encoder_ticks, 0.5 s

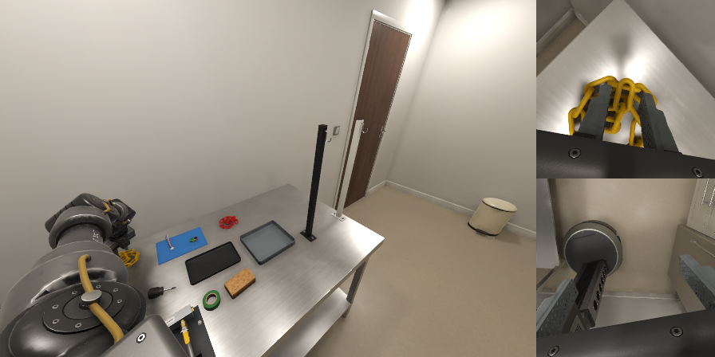R joints 3 143 29 118 -81 60 136, 322 -389 538, 0 0 -100, 0 -100 0, 110. L joints 61 83 -122 39 -36 17 -5, 177 941 42, -9 37 -92, 96 27 1, 31. Torso joints 779. Base. Head 37 27. Camera 124 56 705, 71 54 -45, 61 -80 0
2084,3676,2373,3388,1125,2726,3595,110,2744,2987,661,2493,1641,2244,1990,31,779,0,0,2048,2472,2353

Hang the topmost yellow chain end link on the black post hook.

2085,3677,2373,3389,1124,2727,3595,110,2673,2952,661,2437,1689,2295,2036,31,779,0,0,2048,2472,2353
